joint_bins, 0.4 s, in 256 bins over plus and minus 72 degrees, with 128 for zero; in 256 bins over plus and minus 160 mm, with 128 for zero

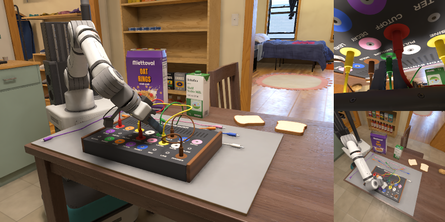R joints 14 52 64 44 74 -113, 749 -18 86, 10 66 -74, -99 14 -1, 10. Torso joints 341. Base. Camera 1381 -498 392, -74 61 -30, 64 77 -3

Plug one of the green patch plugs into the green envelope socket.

128 129 129 128 127 127 0 128 128 128 128
